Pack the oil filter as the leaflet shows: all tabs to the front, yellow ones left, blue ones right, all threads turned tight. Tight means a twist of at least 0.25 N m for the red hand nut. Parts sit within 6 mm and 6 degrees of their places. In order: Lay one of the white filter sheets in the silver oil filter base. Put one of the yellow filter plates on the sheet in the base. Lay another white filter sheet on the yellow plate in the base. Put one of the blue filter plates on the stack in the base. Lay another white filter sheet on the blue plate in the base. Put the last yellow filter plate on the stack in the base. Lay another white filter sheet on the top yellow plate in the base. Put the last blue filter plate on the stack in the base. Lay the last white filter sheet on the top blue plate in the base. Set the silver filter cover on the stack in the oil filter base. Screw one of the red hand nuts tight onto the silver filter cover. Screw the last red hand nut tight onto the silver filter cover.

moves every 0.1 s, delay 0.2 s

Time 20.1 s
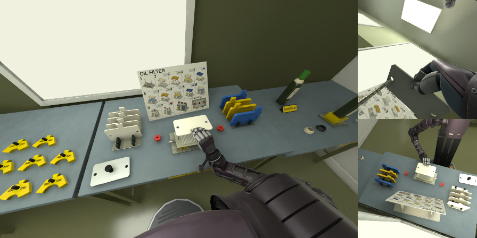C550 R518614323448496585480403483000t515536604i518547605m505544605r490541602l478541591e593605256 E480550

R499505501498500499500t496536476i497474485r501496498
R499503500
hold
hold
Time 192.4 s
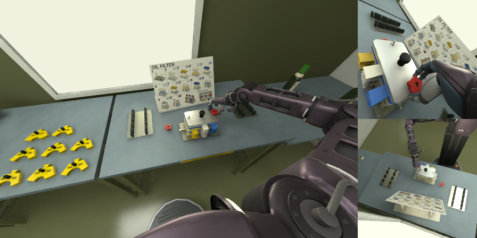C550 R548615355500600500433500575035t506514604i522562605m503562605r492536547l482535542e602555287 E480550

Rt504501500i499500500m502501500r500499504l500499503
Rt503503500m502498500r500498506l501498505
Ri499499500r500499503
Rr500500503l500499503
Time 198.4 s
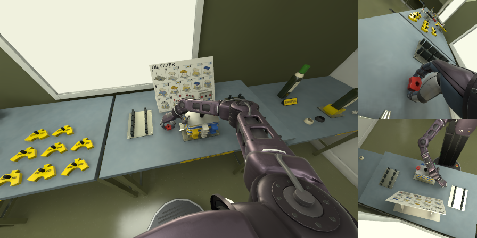C550 R486646353500600500400500500032t513517604i520561605m505562605r492534554l482533549e557578317 E480550

R499487499i496478493r500500498
R500476498500499499500r500500498l500500498
R502465497500497498500t506541481r500500498l500500498e509477504
R505453495500496497500e511470505
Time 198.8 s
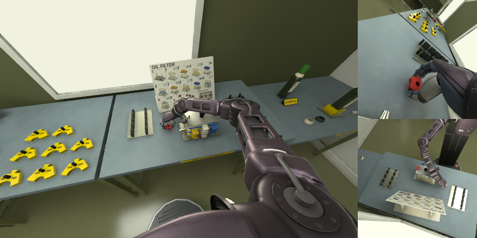C550 R486643353500600500400500500031t512517604i521560605m505562605r492534551l483533547e558576317 E480550

R510446494500496497500r500500498l500500498e518468501
R516442493501497499500e523469498
R524444492
R532448492501501502500
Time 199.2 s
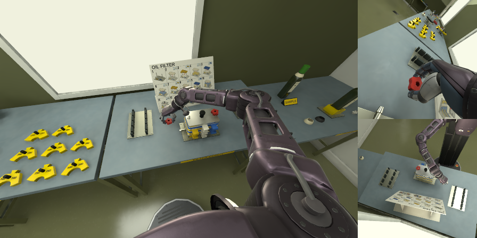C550 R489625351503600500400503496031t512517604i520560605m504562605r492533549l482533545e564564318 E480550

R539455493501503503500t507541480r499501499l500501499
R544468494500506503500
R543480496499507502500
R536492497498507500500
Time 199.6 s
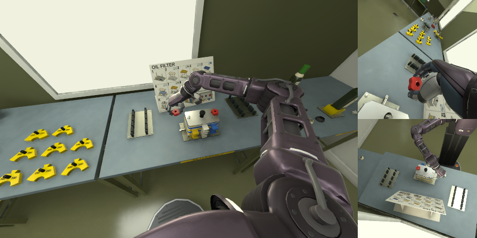C550 R502606349500600502400500498031t513517604i520561605m504562605r492534548l482533543e579557311 E480550

R524499498498505499500t504541481m500478491r500501499l500501500
R511501499
hold
hold
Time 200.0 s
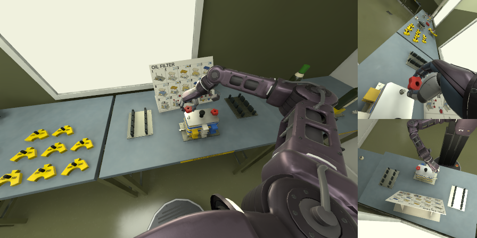C550 R514603348500600500400500506031t514517604i520561605m504562605r491535547l482534543e587556305 E480550

hold
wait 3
R499501499
R500503499
R500505498
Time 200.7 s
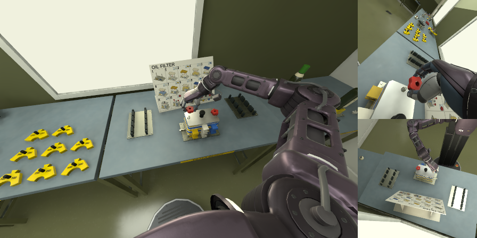C550 R515604348500600500400500506031t514517604i520561605m505562605r492535547l482535543e587556305 E480550

R500505499
R499506499
R499506499t503541480r500501500
R499506499
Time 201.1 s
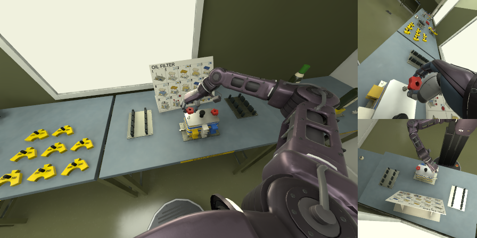C550 R515606348500600500400500506031t514517604i520561605m505562605r492535547l482535543e587557305 E480550

R499505499
R499505499
R500506499
R500506499
